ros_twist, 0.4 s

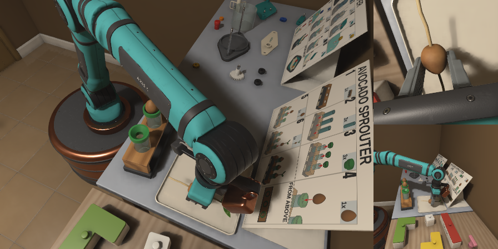R 721 -413 923, -16 1 -99, 6 100 0, 34. Camera 762 -615 1474, -20 56 -80, 94 35 1

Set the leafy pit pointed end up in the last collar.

twist: {linear: {x: -0.096, y: 0.033, z: 0.122}, angular: {x: -0.05, y: -0.95, z: 0.06}}
gripper: {position: 0.000}
